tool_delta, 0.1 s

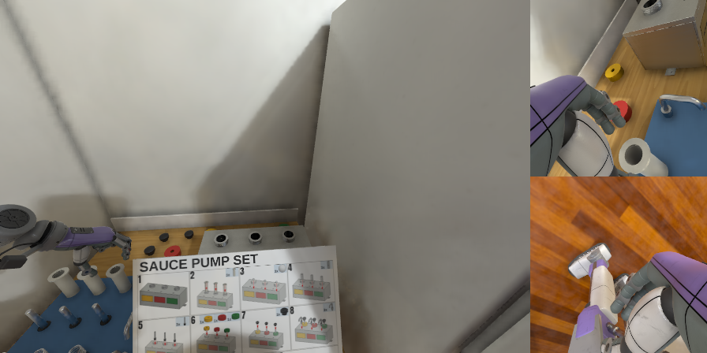R 188 863 -243, -28 50 82, -23 79 -57, 30, tips 15 25 124, 21 69 125, 4 69 126, -12 70 122. L -433 436 333, 0 100 0, -64 0 -77, 55, tips 15 -12 124, 24 -82 125, 6 -82 125, -10 -40 66. Base. Camera 1354, 0 45 89, 100 0 0

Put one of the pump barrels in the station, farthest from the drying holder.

R500500500500500500501t500500500i500500500r500500500 L500499502500500500501t500500500i500500500m500500500r500500500 B500500500
